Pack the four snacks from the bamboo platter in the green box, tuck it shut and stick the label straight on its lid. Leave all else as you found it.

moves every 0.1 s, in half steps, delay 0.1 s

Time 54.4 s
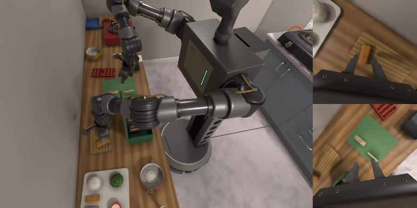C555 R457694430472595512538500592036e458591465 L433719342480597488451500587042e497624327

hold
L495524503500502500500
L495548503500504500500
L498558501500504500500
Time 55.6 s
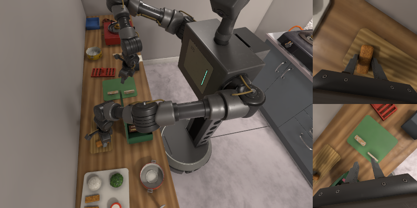C555 R457694430472595512538500592036e458591465 L432733342479597488453500588042e497636330

hold
L500498500500500500497
L500500500
L500500500500500500497
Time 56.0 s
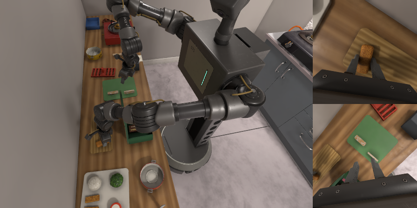C555 R457694430472595512538500592036e458591465 L432733342479597488453500588035e497636330

hold
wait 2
L500500500500500500497
L500500500500500500496
L500500500500500500508
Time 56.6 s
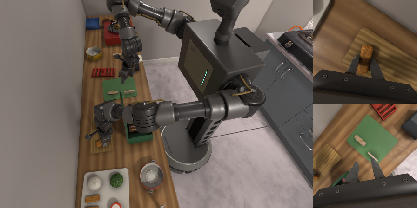C555 R457694430472595512538500592036e458591465 L432733342479597488453500588031e497636330

hold
L500500500500500500508
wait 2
L500478500
L502454499
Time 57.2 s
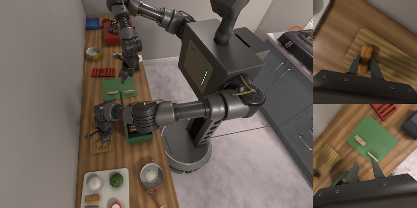C555 R457694430472595512538500592036e458591465 L432733342479597488453500588030e497636330

L506426491500504498500
L516414484501510494500
L536414462503516488500
L556426440504522484500
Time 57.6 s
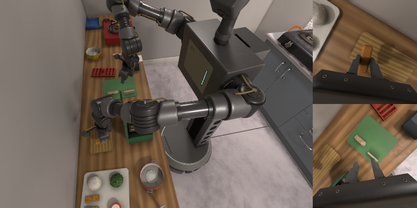C555 R457694430472595512538500592036e458591465 L435717339481598490458501591029e498622321

L575442424504522484500
L584452420503518488500
L593462424502514490500
L599468432502512492500e557454403
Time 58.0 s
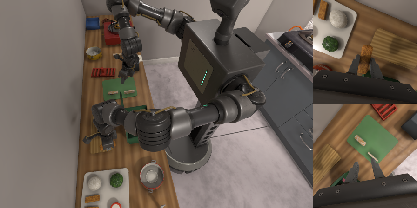C555 R457694429472595512538500592036e458591465 L451706324488599494470502595029e507610300

L607478442501510494500e562462408
L614484454501508494500e565470415
L618496480500508498500e559482428
L614502508500506502500
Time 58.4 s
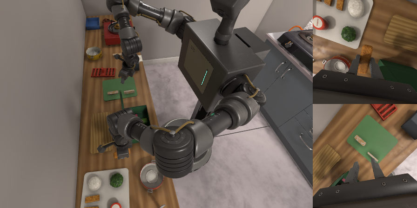C555 R457694430472595512538500592036e458591465 L470703315490599495475502597029e516605286

L600512544499504504500
L580516576499502506500
L555522600498502508500
L535524614500500510500
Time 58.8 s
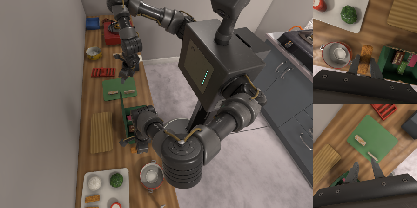C555 R458694429472595512538500592036e458591465 L488705325486599495478502598029e521604281

L515526619501500511500e430518598
L504524616501500511500
L497524604500502508500
L493524587500502506500
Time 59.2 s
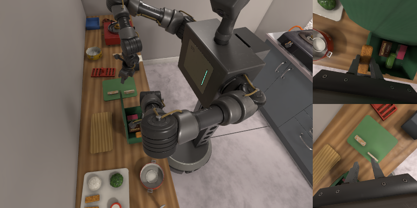C555 R457694430472595512538500592036e458591465 L491710348479598495478501598029e507608299

L493516554
L497506520501500502500
hold
hold
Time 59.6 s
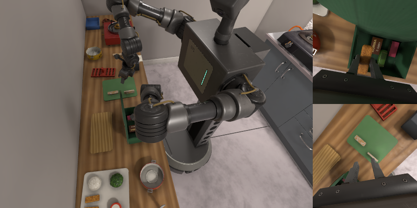C555 R457694430472595512538500592036e458591465 L490713357476597495479500598029e502612310

hold
L498526500
L498554500
L500574498
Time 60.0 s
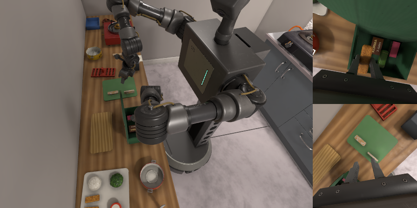C555 R458694430472595512538500592036e458591465 L490718357477597495479500598029e501616310

Re500500500 L500574498e494562509
L500564500
L500550500
L502534500
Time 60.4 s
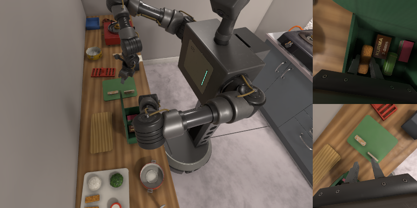C555 R457694430472595512538500592036e458591465 L490731357477597495479500598029e501627311

L500526500
hold
L500506500500500500510
L502500500500500500509
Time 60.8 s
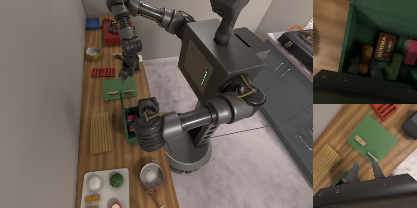C555 R457694429472595512538500592036e458591465 L489734357476597495479500598029e501631311

hold
hold
hold
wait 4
R500492485503474495484 L500476500
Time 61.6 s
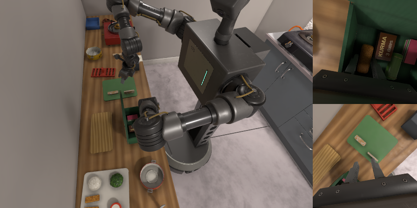C555 R457694430472595512538500592036e458591465 L490734357476597495479500598038e501631311

R499484473507448489500 L500450500
R498478467510432486500 L500424500
R498480468510430486500 L500410498498502500482
R498482468507430487500 L501402488498514501500e513410481
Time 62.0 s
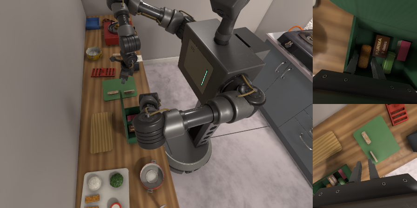C555 R457691424476597507499493600020e459590467 L490721357476597495479500598038e501620310

R497482470507430489500 L504402476500532502500e528410453
R499484473504430491500 L505412462500550500500e545422427
R499484471504430493500 L504420451498562500500
R499488473501430494500e504494516 L500426444496568499500
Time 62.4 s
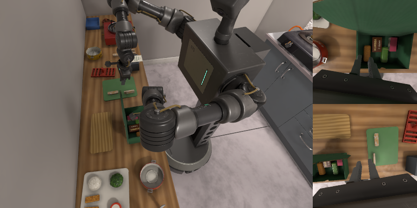C555 R457688419480598501458491590020e459589469 L490705352475597500503501600020e506607302

R499488473500428494500 L492426442495570495500
R500490477500428494500 L480430441492568490500
R500492477500430494500 L469434443490568489500
R499494479500430494500 L458446446489568487500
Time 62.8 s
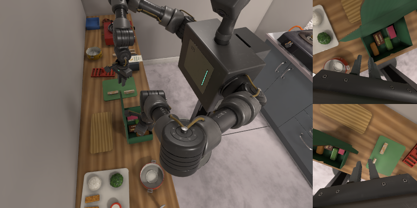C555 R457685414486599493420493560020e459588472 L488691340481598507548503588020e519596285

R500496477500428494500 L450460452491570487500
R500496477500428494500e500498498 L450478463492570490500e499480514
R500498477501430494500 L451492473496570493500e488488522
R499498473503432495500 L457504483499570496500e482498524
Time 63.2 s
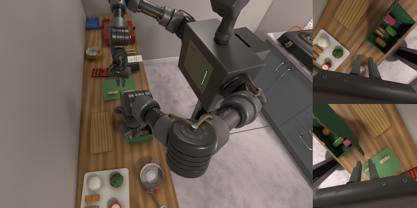C555 R456685409496599488400497509020e459589472 L477684331493599508586502551020e522590285

R499500471503438495500 L464508489501564496500e483502520
R499502479503458497500 L477508494500544498500
R500502490
hold
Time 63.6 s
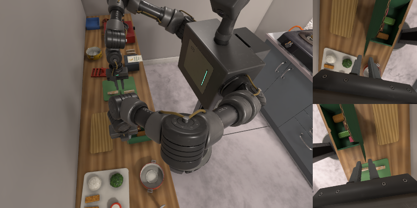C555 R456685404502599490402500479020e459588467 L472685329498599510598500522020e520591288

hold
L502498500
hold
hold
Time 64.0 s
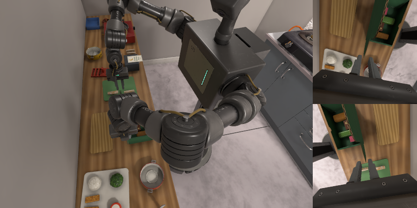C555 R456685405502599490402500480020e459588467 L472685330498599510598500522020e520591288

R496500499 L496500499 B499500500
R492498498 L492500498 B496500500
R488498497 L489500495 B494500500
R485498494 L485498494 B491500500
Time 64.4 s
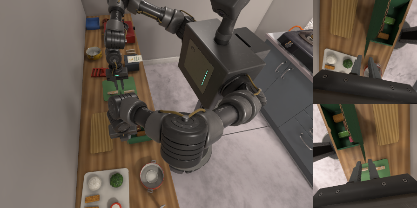C555 R456685405502599490402500480020e460589467 L472685329498599510598500522020e521591289

R479500493 L479498493 B489500500
R475500492 L475500492 B487500500
R473500491 L473500491 B487500500
R469500490 L469500490 B486500500
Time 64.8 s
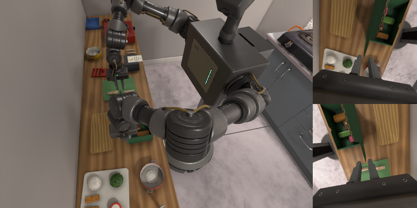C555 R456685405502599490402500480020e465589467 L473685329498599510598500522020e524592293

R468500488 L468500488 B485500500
R470500488 L470500488 B485500500
R472498489 L472498489 B486500500
R471498491 L473498491 B487500500
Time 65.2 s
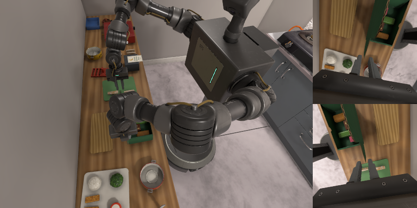C555 R456685405502599490402500480020e471590466 L472685329498599510598500522020e527593298

R473500491 L473500491 B488500500
R479502493 L477502492 B490500500
R483500494 L483502494 B492500500
R489500495 L488500497 B494500500
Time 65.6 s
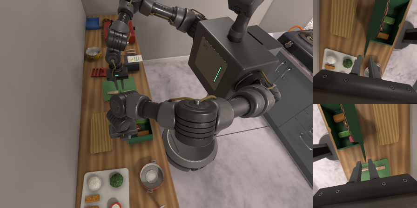C555 R456685405502599490402500480020e474591466 L472685329498599510598500522020e529594301

R492500498 L492500498
hold
hold
hold
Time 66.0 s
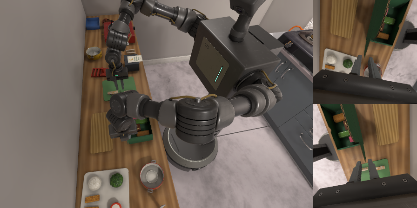C555 R456685405502599490402500480020e475591465 L472685329498599510598500522020e530594303

hold
hold
R502514500 L502514500
R500530498500498500500 L501530502
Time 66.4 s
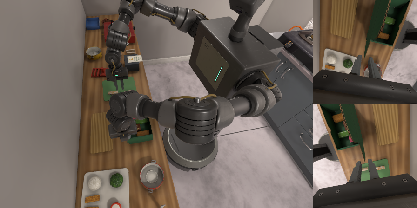C555 R456685405502599490402500480020e475591465 L472685329498599510598500522020e530594303

R500542498 L501540502
R499538496500498500494 L501536502500502498494
R502526499 L502526500
R502512499 L502512500
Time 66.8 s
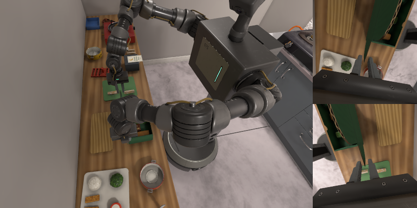C555 R456693404502599490402500478018e474596464 L472693330499599510598499521014e528599303

R502504500 L501504502500500502495
R502504500498504500495 L501502502500496502500
R512502501500524500500 L511502505500474500497
R522502501500548500497 L521502507500452500500
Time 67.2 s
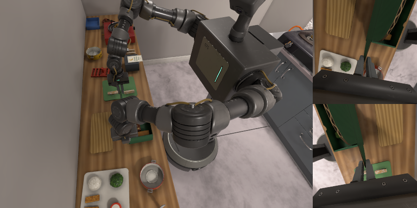C555 R456694404502599490402500481008e473597464 L472693330498599510597500524003e528599303

R531500500500562500500 L528500511500438500497
R533500498500566500497 L529500516500434500500
R533500494500566500500 L526500519500434500500
R529500491500566500500 L524500520500434500504
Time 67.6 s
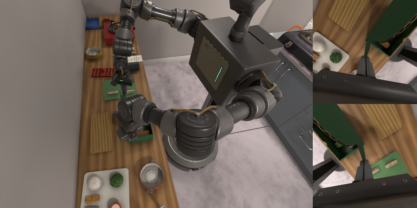C555 R463694404497599490404500527001e473599466 L478694333493599508576500565001e531601297

R528498486500568498504e500500482 L521500524500434500490
R527498484500566500490e502500476 L518500525500434500500
R527500482500566502504e501504469 L516500529502434500504
R528502480499566504500e502506468 L515502531501434502500
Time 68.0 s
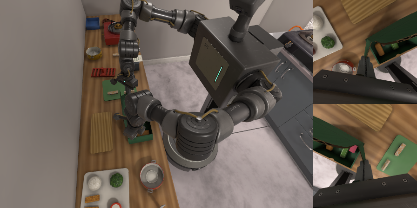C555 R467694401493599492422500563001e473599463 L481694337490599504545501590001e531603296

R528504478497564505500e503504462 L517504531500436506490
R528508478496562509500 L519508532500438510500
R530510479495556511500 L519512532500444515504
R532516481492552515500 L521516530500448516500
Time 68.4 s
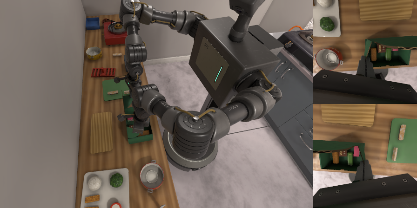C555 R474695397483598495460498592001e474601454 L485695344482598498498502600001e529605298

R534522486490546516500 L524524527503456519500e488516516
R536528488487536517500e511508449 L529530526505464520500
R534534496488522522500e517498440 L529536517502476523500
R532540502490512524500e521504431 L530540512500488525500
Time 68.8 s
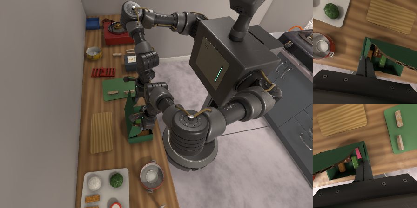C555 R479699395471595494483502599002e475602446 L489699348470595494474498596002e527608300

R528542505492502525500e522518429 L527542507496498526500e485522519
R523542506494498525500e528522420 L524542504494504525500e479514534
R517540506496496524500e539518411 L518542500492504523500e479518536
R515538506499496520512e539522417 L516538502493504519500
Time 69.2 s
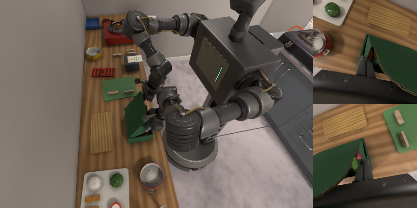C555 R485707396452587488484504599002e482605427 L495707350451587490473496596002e523613306

R507524504501496513500 L510526500497504512500
R502510500 L502512500499502504500
R498500500500500500500
R504496501 L500502500
